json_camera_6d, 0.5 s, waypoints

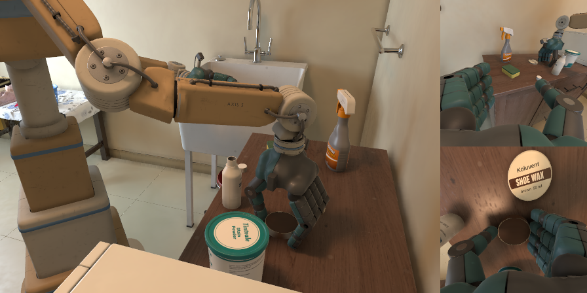R 138 163 746, 1 89 46, 84 25 -49, 71, tips 0 -50 180, 43 47 183, 14 47 183, -14 47 183, -43 47 183. L 11 -167 1158, 71 46 -54, -68 22 -70, 98, tips 0 63 180, 43 -60 183, 14 -60 183, -14 -60 183, -43 -60 183. Camera 523, -1 -88 -47
{"right": {"position": [0.138, 0.163, 0.746], "rotation": [0.548, -0.392, 0.739, 0.836, 0.246, -0.490], "gripper": 0.071, "thumb": [0.000, -0.050, 0.180], "index": [0.043, 0.047, 0.183], "middle": [0.014, 0.047, 0.183], "ring": [-0.014, 0.047, 0.183], "little": [-0.043, 0.047, 0.183]}, "left": {"position": [0.011, -0.167, 1.158], "rotation": [0.205, -0.857, -0.472, -0.678, 0.223, -0.701], "gripper": 0.098, "thumb": [0.000, 0.063, 0.180], "index": [0.043, -0.060, 0.183], "middle": [0.014, -0.060, 0.183], "ring": [-0.014, -0.060, 0.183], "little": [-0.043, -0.060, 0.183]}}

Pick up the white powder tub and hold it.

{"right": {"position": [0.138, 0.136, 0.732], "rotation": [0.562, -0.388, 0.731, 0.827, 0.250, -0.503], "gripper": 0.094, "thumb": [0.000, -0.061, 0.180], "index": [0.043, 0.058, 0.184], "middle": [0.014, 0.058, 0.184], "ring": [-0.014, 0.058, 0.184], "little": [-0.043, 0.058, 0.184]}, "left": {"position": [0.010, -0.168, 1.158], "rotation": [0.205, -0.857, -0.472, -0.677, 0.224, -0.701], "gripper": 0.098, "thumb": [0.000, 0.064, 0.181], "index": [0.043, -0.060, 0.183], "middle": [0.014, -0.061, 0.183], "ring": [-0.014, -0.060, 0.183], "little": [-0.043, -0.060, 0.183]}}
